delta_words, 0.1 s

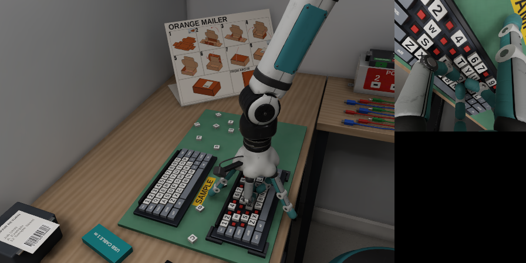R 114 597 613, 1 100 0, 41 -1 91, 14, tips 0 -14 132, 98 -32 141, 9 12 133, -9 12 133, -97 -32 142. Camera 625, -2 55 83, 100 4 0

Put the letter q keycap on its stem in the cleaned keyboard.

R left 1 up 7 near 1 tipaway 0 close 14t500502498i504499497m498497498r503496497l496499497
